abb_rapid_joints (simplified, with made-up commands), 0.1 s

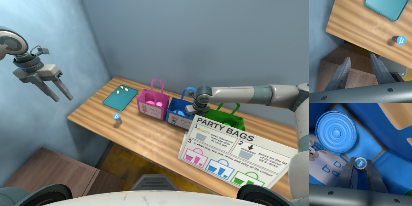R joints 82 49 -105 120 75 -75 62, 496 -242 50, 0 0 -100, 20 -98 0, 31. L joints 115 74 -105 113 -80 95 -133, 494 461 289, 0 0 -100, 15 -99 0, 54. Torso joints 780. Base. Head 0 49. Camera 133 1 663, 66 0 -75, 0 -100 0
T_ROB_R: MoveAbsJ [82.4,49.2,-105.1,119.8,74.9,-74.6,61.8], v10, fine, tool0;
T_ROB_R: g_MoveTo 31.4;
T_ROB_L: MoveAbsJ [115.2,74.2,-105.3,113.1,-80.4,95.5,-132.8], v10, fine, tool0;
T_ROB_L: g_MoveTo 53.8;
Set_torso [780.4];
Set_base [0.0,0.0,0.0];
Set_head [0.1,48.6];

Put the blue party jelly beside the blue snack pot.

T_ROB_R: MoveAbsJ [81.2,49.1,-105.4,119.5,73.1,-73.8,62.2], v80, fine, tool0;
T_ROB_R: g_MoveTo 46.4;
Set_base [0.0,0.1,0.0];
